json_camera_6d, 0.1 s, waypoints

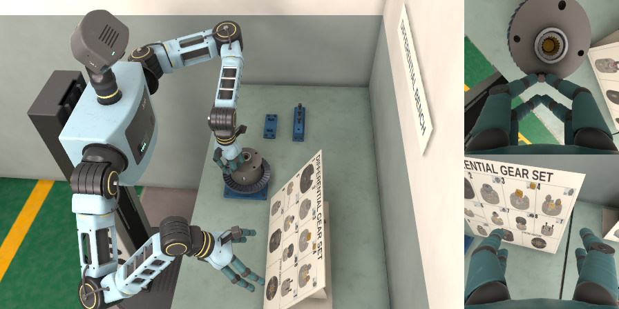R 45 255 1057, 76 36 54, 12 74 -66, 112, tips 18 -66 131, 19 65 131, -19 65 132, -19 -66 131. L -6 42 1414, 9 66 75, 76 44 -47, 9, tips 18 12 131, 19 -13 130, -19 -6 128, -19 6 128. Base. Camera 1223, -8 -66 -75
{"right": {"position": [0.045, 0.255, 1.057], "rotation": [0.634, -0.572, -0.520, 0.124, 0.739, -0.662], "gripper": 0.112, "thumb": [0.018, -0.066, 0.131], "index": [0.019, 0.065, 0.131], "middle": [-0.019, 0.065, 0.132], "ring": [-0.019, -0.066, 0.131]}, "left": {"position": [-0.006, 0.042, 1.414], "rotation": [0.640, -0.613, 0.464, 0.764, 0.439, -0.474], "gripper": 0.009, "thumb": [0.018, 0.012, 0.131], "index": [0.019, -0.013, 0.130], "middle": [-0.019, -0.006, 0.128], "ring": [-0.019, 0.006, 0.128]}, "base": [0.000, 0.000, 0.000]}

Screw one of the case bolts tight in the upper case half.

{"right": {"position": [0.045, 0.254, 1.057], "rotation": [0.635, -0.572, -0.519, 0.124, 0.738, -0.663], "gripper": 0.111, "thumb": [0.018, -0.066, 0.131], "index": [0.019, 0.065, 0.131], "middle": [-0.019, 0.064, 0.132], "ring": [-0.019, -0.065, 0.131]}, "left": {"position": [-0.012, 0.030, 1.426], "rotation": [0.995, -0.015, -0.099, -0.054, 0.753, -0.656], "gripper": 0.000, "thumb": [0.018, 0.004, 0.127], "index": [0.019, 0.002, 0.124], "middle": [-0.019, 0.001, 0.125], "ring": [-0.019, -0.002, 0.125]}, "base": [0.000, 0.000, 0.000]}
